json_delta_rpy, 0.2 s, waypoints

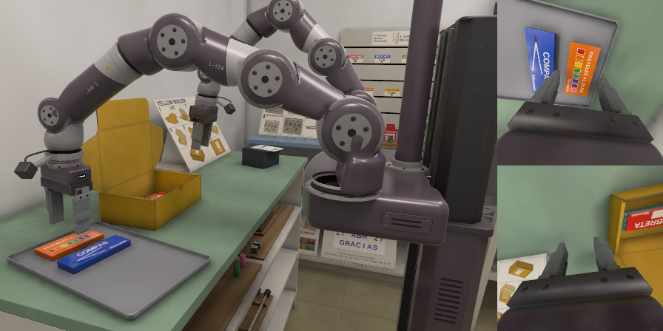R 525 -190 949, 16 0 -99, -1 100 0, 50. L 597 280 860, 4 1 -100, 98 -19 4, 72. Base. Camera 33 815 1161, 30 -92 -24, -95 -32 2

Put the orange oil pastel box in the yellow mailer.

{"right": {"position": {"x": -0.3, "y": -0.2, "z": 0.2}, "rotation": {"roll": 0.1, "pitch": 0.0, "yaw": 0.0}}, "left": {"position": {"x": 0.0, "y": 0.3, "z": -18.4}, "rotation": {"roll": -0.5, "pitch": 0.8, "yaw": 0.0}}}
